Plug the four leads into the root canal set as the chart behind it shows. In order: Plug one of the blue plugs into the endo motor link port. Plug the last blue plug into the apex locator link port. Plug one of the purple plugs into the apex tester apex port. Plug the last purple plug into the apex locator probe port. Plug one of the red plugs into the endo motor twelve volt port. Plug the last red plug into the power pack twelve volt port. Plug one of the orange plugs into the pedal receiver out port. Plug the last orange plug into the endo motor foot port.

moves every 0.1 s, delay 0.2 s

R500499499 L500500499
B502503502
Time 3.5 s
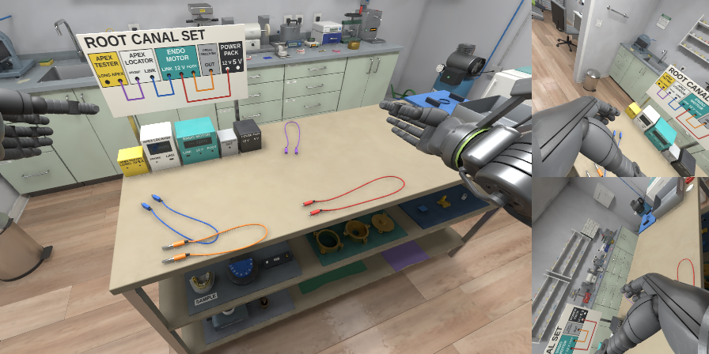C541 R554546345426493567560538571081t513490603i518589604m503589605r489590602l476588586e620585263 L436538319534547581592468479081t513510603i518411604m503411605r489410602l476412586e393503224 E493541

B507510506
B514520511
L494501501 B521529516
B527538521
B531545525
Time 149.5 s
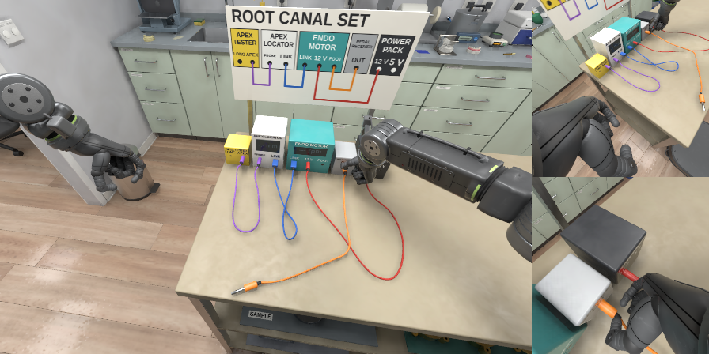C546 R559624372445575536582556509010t514524590i515556591m506537562r491535553l482533549e600565287 L431591327512587453454463419018t514482591i514439591m505464562r492467555l482467550e376551265 E508546

R458488450504464490500l500500501
R460494451504463490500r500499501
R462497453505463491500
R463500454506463492500
R464501455508463493500
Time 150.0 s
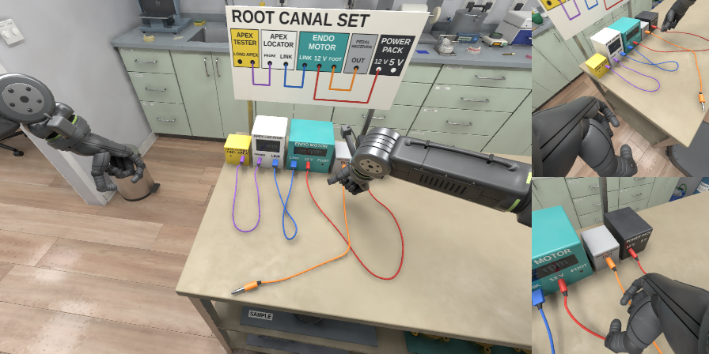C546 R543618351445582514575542550014t514521590i515559592m506537562r491534555l482533550e606561283 L431591327512587453454463419018t514482591i514439591m505464562r492467555l482467550e377551265 E508546

R464502455509463494500e503498497
R464503455509463494500e501499499
R464502456510463495500e500499500
R464502456510463496500
R464502455510463498500
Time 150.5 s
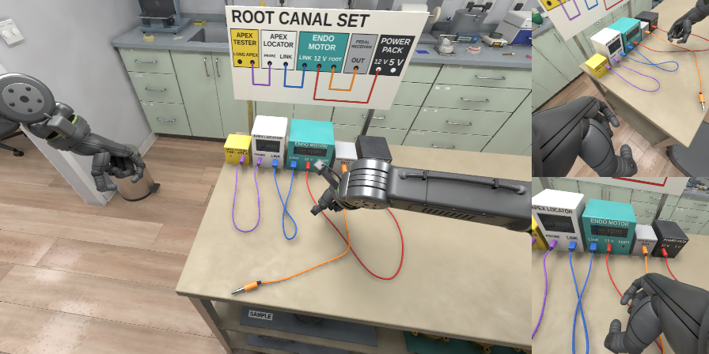C546 R528619333451587497543527586014t514521590i515559592m506537562r491534555l482533550e607561282 L431591328512587453454463419018t514482591i514439591m505464562r492467555l482467550e377551265 E508546

R463503453510463499500
R461505451511463500500
R459508449511464501500e490513507
R458513450510466502500e487516510
R461519455508470503500e482519511
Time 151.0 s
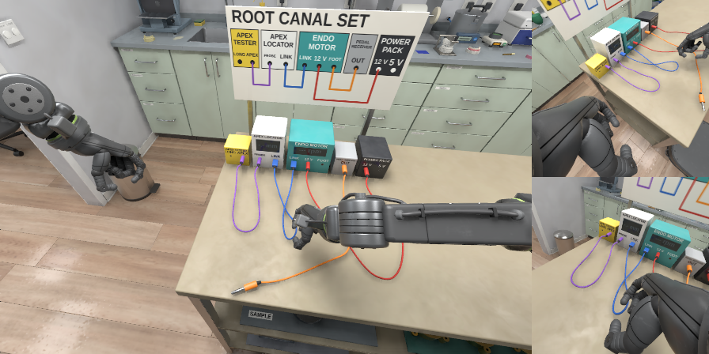C546 R511621312459590486489510599014t514521590i515559592m506537562r491534555l482533550e605564283 L431591328512587453454463419018t514482591i514439591m505464562r492467555l482467550e377551265 E508546

R466524463507475503500
R473527473504483503500
R481525482502490502500
R489517490
hold
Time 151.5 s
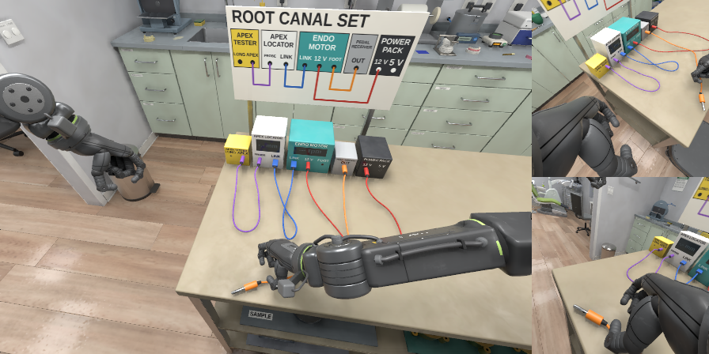C546 R498630298462590481457501590014t514521590i515559592m506537562r491534555l482533550e598573287 L431591328512587453454463419018t514482591i514439591m505464562r492467555l482467550e377551265 E508546

hold
hold
hold
R498506501
R495512503501499501500
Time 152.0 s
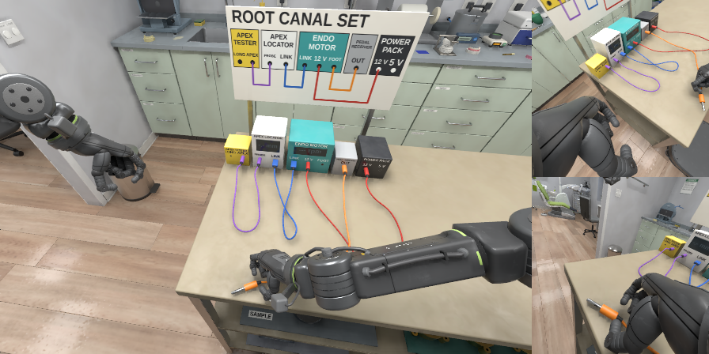C546 R496632297462590481456500590014t514521590i515559592m506537562r491534555l482533550e597576287 L431591328512587453454463419018t514482591i514439591m505464562r492467555l482467550e377551265 E508546

R493515502
R493515501
R495513499
R496510497
R498506498
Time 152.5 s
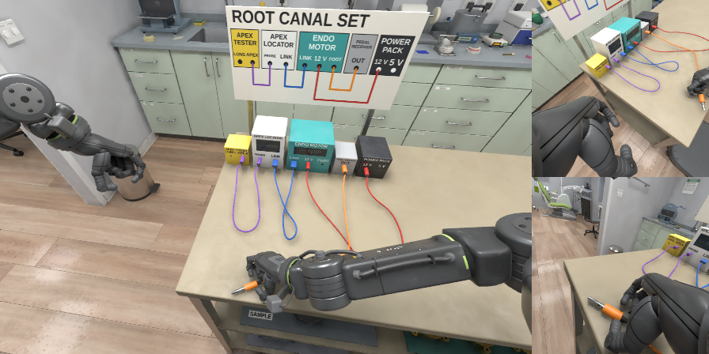C546 R493638298461590481455500589014t514521590i515559592m506537562r491534555l482533550e595580287 L431591328512587453454463419018t514482591i514439591m505464562r492467555l482467550e377551265 E508546

hold
Ri499500500
Rt500502501i500498501
Rt500504501i500495501
hold
Rt500504500i500495500
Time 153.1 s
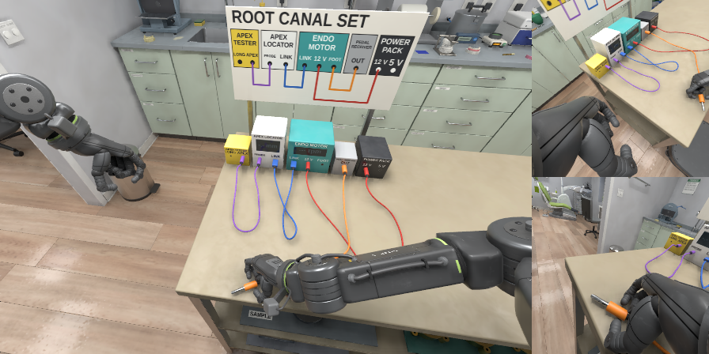C546 R493639298461590481455499589013t515521590i514558591m506537562r491534555l482533550e594581287 L431591328512587453454463419018t514482591i514439591m505464562r492467555l482467550e377551265 E508546

Ri500495500
Ri500495500
Rt499502500i500495500
Ri500499500
Rt500503499i501497498
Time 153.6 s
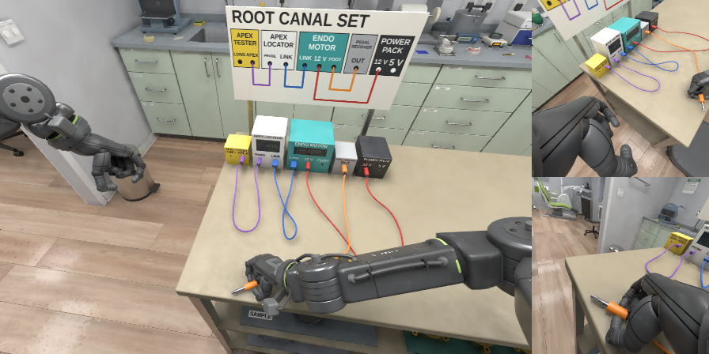C546 R493639298461590481455499589005t515525590i515550592m506537562r491534555l482533550e594581287 L431591328512587453454463419018t514482591i514439591m505464562r492467555l482467550e377551265 E508546

R502497500t500507497i501493496m500500497r500500497l500500498e500493503
R504488503t500510495i502490494l501500498
R507475508499504499500t500508497i501492496
R511463513497511498500t501505498i501494498m500500497r500500498l501501498
R515456518495520498500t501504499i501495499r500500498
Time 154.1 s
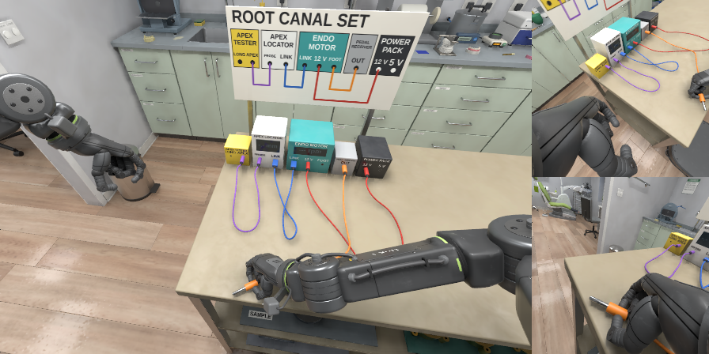C546 R494636299461590481456500590003t514527589i515548591m506537559r491534553l482533548e595578288 L431591328512587453454463419018t514482591i514439591m505464562r492467555l482467550e377551265 E508546

R520453524493527498500i501495498m500500497r500500498l500500498e506470504
R524457530491531498500t501506498i501493497m500500497r500500498l500500498
R528464535491533498500t501508497i501492496r500500498
R529473538490534499500t501509496i502491495m500500498r500501498l500500498
R530481539490535500500t501510495i502491494m500500498r500501498l500501498e504485500
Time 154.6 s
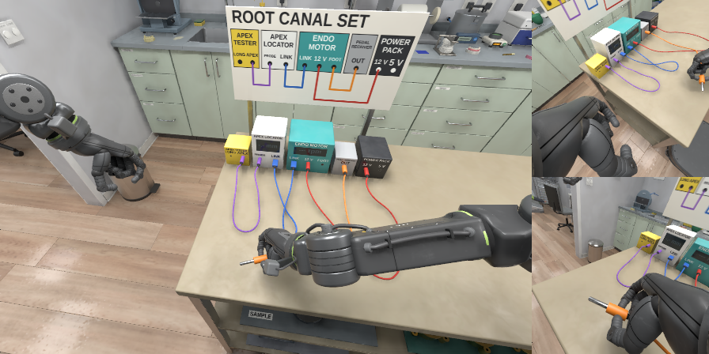C546 R500620308458590486486509599003t515527590i515548592m506537555r491534550l482534546e598567289 L431591328512587453454463419018t514482591i514439591m505464562r492467555l482467550e377551265 E508546

R530487539490535501500t501511495i502490494m500501498e502478502
R530491538491535502500r500501498e498471504
R530493537491535503500l500501499e497468505
R530494537491535503500r500501499e495468504
R529494536492535504500e493469504
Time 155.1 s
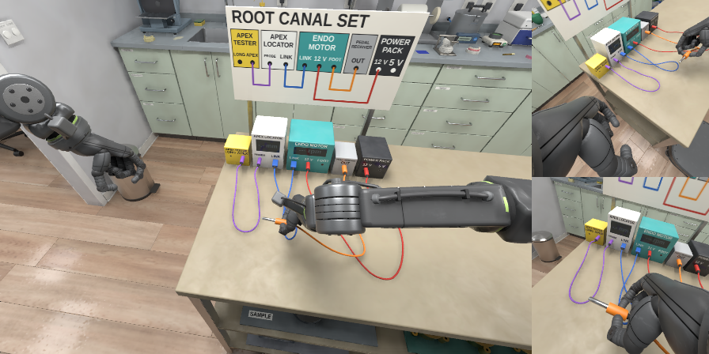C546 R512614325453588495533523591003t515527590i515548591m506538553r492535547l482535543e598558289 L431591328512587453454463419018t514482591i514439591m505464562r492467555l482467550e377551265 E508546

R529494536493535505500e494476503
R529493537493535506500e494486503
R530494537494535507500e494489503
R530495537494535507500e493492504
R530496538495535508500e493494504
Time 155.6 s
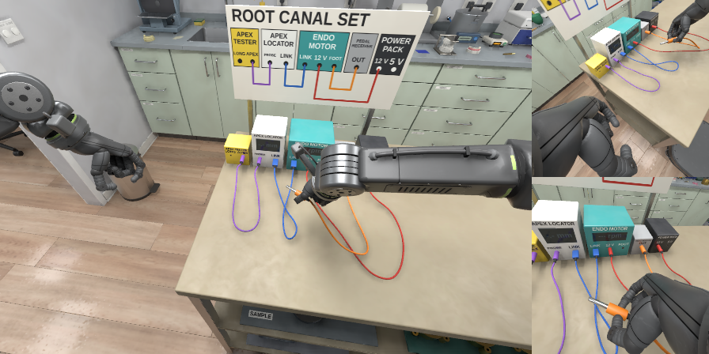C546 R525611342447584512573538557003t515527590i515548591m506538553r492536547l481535543e597548290 L431590327512587453454463419018t514482591i514439591m505464562r492467555l482467550e377551265 E508546

R530501539496535508500
R530508541497535509500
R527518539498533509500
R523529534499531508500
R516536527500527507500
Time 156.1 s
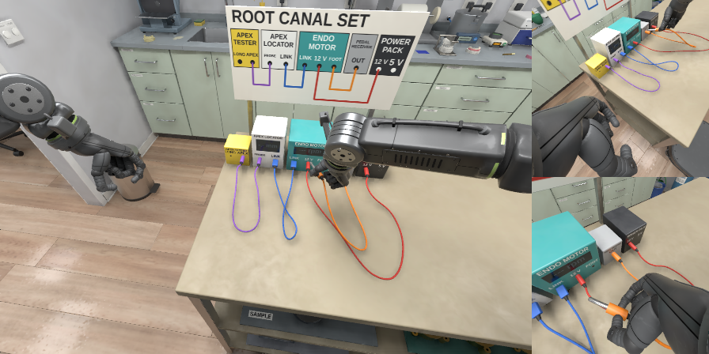C546 R535612358447580530585549518003t515527590i515548591m506538553r492536547l481535543e593550293 L431591327512587453454463419018t514482591i514439591m505464562r492467555l482467550e377551265 E508546

R511539520501522506500
R506537513501515504500
R503532508
R502524505
R501514502501501500500
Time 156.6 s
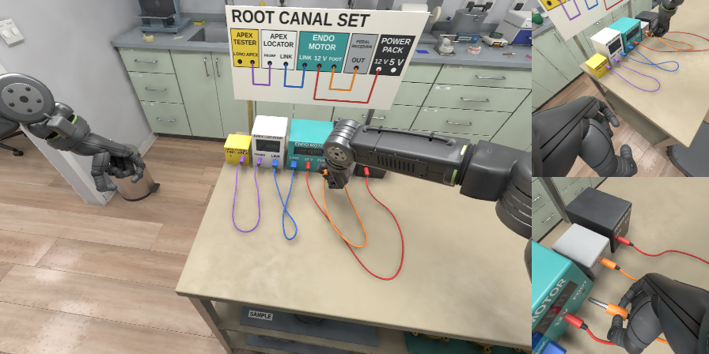C546 R541627369453575546581557489003t515527590i515548591m506538553r492536547l481535543e588560295 L431591327512587453454463419018t514482591i514439591m505464562r492467555l482467550e377551265 E508546

R501506500t502509496i501491495
R501501499t502505498i501495497
Rt502504499i501496498
hold
hold
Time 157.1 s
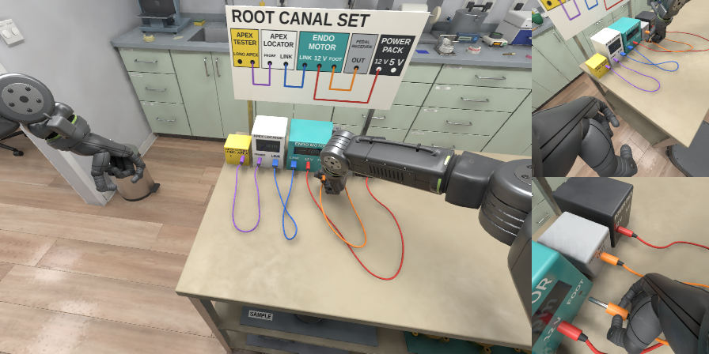C546 R541631370454575547581557489004t516527590i515548591m506538553r492536547l481535543e587563296 L431591327512587453454463419018t514482591i514439591m505464562r492467555l482467550e377551265 E508546

R501499501
R501499504
R502499505501501500500
R502499505
R502499505
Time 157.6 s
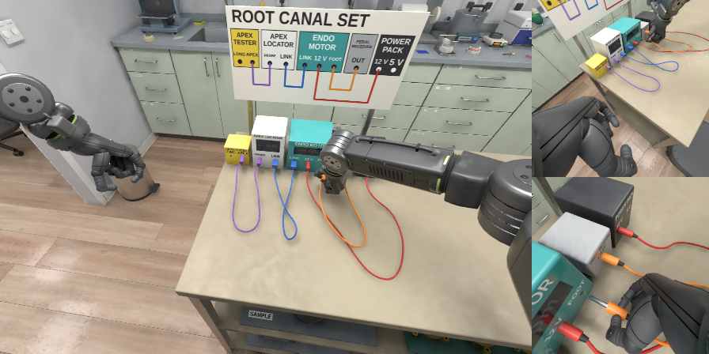C546 R541631371454575547581557489004t516526590i516548592m506538553r492536547l481535543e586563296 L431591327512587453454463419018t514482591i514439591m505464562r492467555l482467550e377551265 E508546

R501499505
R501499505
R502499505
R502499504
hold
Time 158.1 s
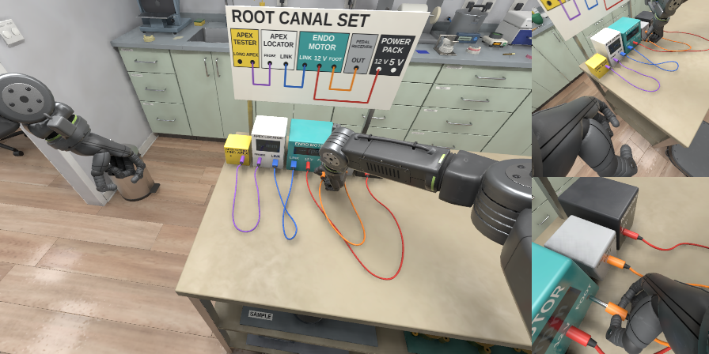C546 R542631374454575548581557489004t516526590i516548592m506538553r492536547l481535543e584564297 L431591327512587453454463419018t514482591i514439591m505464562r492467555l482467550e377551265 E508546

R501499500
hold
hold
R501499502t500508497i501492496
R502499505t501511495i502489494
R502499508t501512495
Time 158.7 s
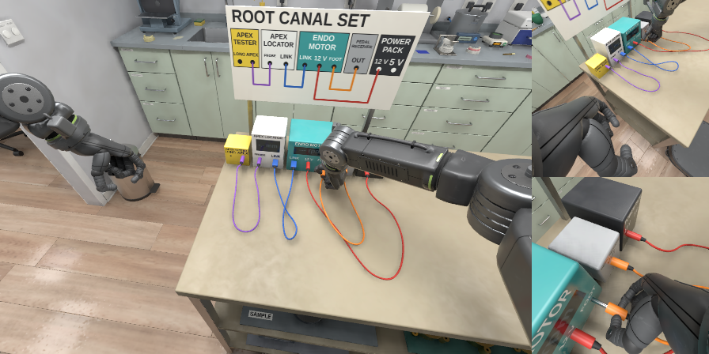C546 R542631375454575548581557489004t516527590i516548592m506538553r492536547l481535543e583564297 L431591327512587453454463419018t514482591i514439591m505464562r492467555l482467550e377551265 E508546

R502499509t502513494i503488493
R502499510
R502499511t503515493i503486492
R503500511t503517491i504484490
R503499511t503519489i504482488
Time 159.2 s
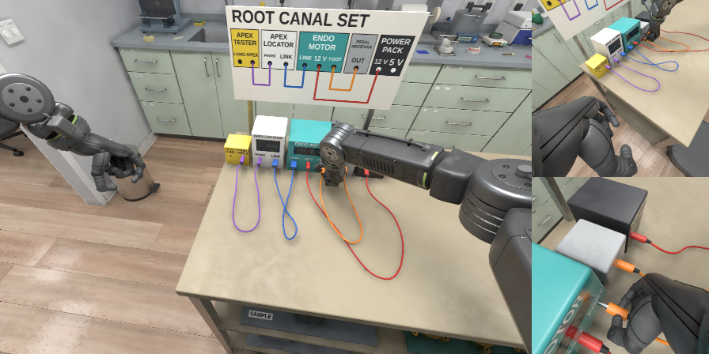C546 R542631379454575548581557489003t515528590i515548591m506538553r492536547l481535543e580565298 L431591328512587453454463419018t514482591i514439591m505464562r492467555l482467550e377551265 E508546

R503500513t504521488i505480486
R503500513t505523486i506478484
Rt505524485i506478483
hold
hold
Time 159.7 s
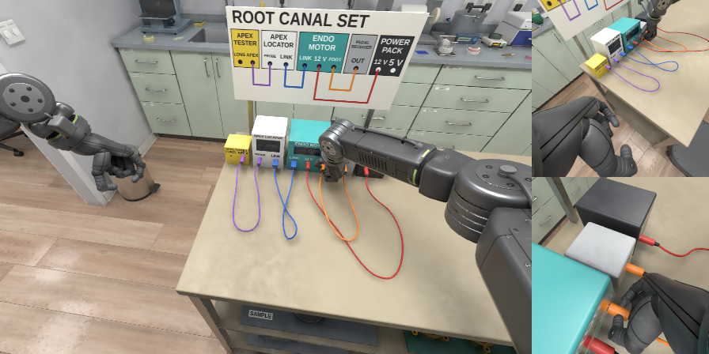C546 R543631383454575548581557489002t513528589i515548591m506538553r492536547l481535543e577566300 L431591328512587453454463419018t514482591i514439591m505464562r492467555l482467550e377551266 E508546

R502500505
hold
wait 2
R502500501
R501500498
R501500496
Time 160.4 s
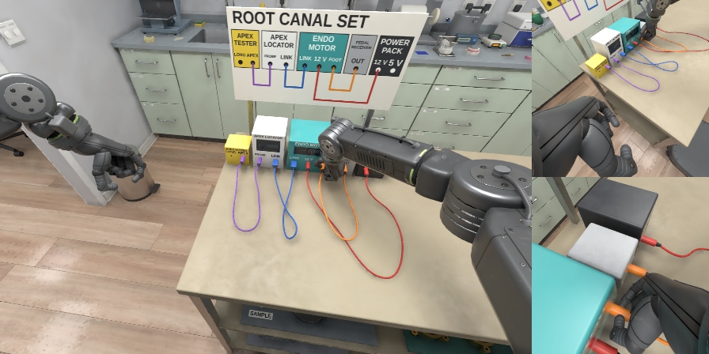C546 R543631383454575549581557489002t513529589i515548591m506538553r492536547l481535543e577566300 L431591328512587453454463419018t514482591i514439591m505464562r492467555l482467550e377551267 E508546

R501500495
hold
hold
Rt504524484i506478482
hold
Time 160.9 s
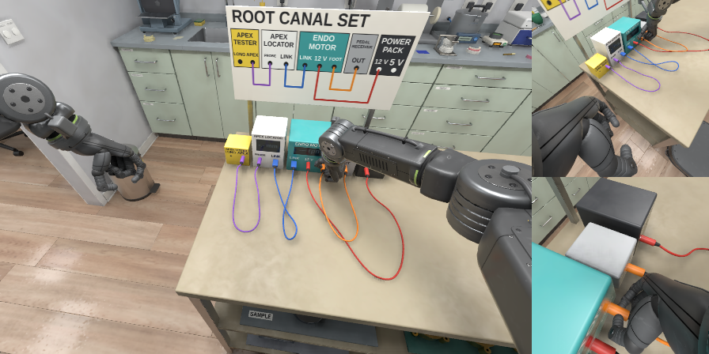C546 R543631381454575549581557489002t514528590i515548591m506538553r492536547l481535543e579565299 L431591327512587453454463420018t514482591i514439591m505464562r492467555l482467550e377551265 E508546

hold
R501499498
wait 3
Rt502515491i503485490
Rt500503499i500497499
Rt500499500i500501500
Rt500499500
Rt500498499i500501499
Rt500498499i500502499
Rt500495500i499506500m500499503r500500501l500499502
Ri499506500m500499506r500499503
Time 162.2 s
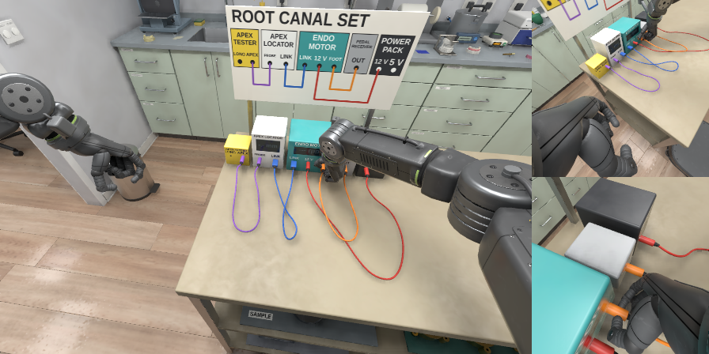C546 R543631381454575548581557489007t514525590i515550591m506538553r492536547l481535543e579565299 L431591327512587453454463419018t514482591i514439591m505464562r492467555l482467550e377551265 E508546

Rt500498501i499504500m500498506r500497504l501498505
Rt500501501i500501500m500500506r500498505l500499502
R503496496t500502500r500500504l501498503
R508488490m500500503r500500503l501499502
R515479481500496500500l501499502
